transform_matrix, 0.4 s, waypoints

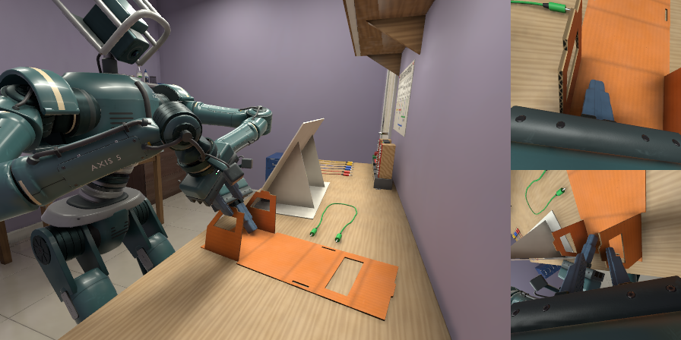R 462 -106 114, 11 63 -77, -13 -76 -64, 32. L 462 -7 18, 64 -11 -76, -17 -99 0, 0. Base. Camera 718 -582 303, -39 90 -22, 92 40 2
right matrix: 0.986 -0.129 0.109 0.462 -0.169 -0.757 0.631 -0.106 0.001 -0.640 -0.768 0.114; gripper: 0.032
left matrix: 0.748 -0.170 0.642 0.462 -0.130 -0.986 -0.109 -0.007 0.651 -0.002 -0.759 0.018; gripper: 0.000
base: 0.000 0.000 0.000

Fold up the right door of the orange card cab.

right matrix: 0.984 -0.120 0.130 0.472 -0.176 -0.674 0.717 -0.052 0.002 -0.729 -0.685 0.084
left matrix: 0.757 -0.171 0.630 0.462 -0.132 -0.985 -0.109 -0.008 0.640 -0.001 -0.769 0.010
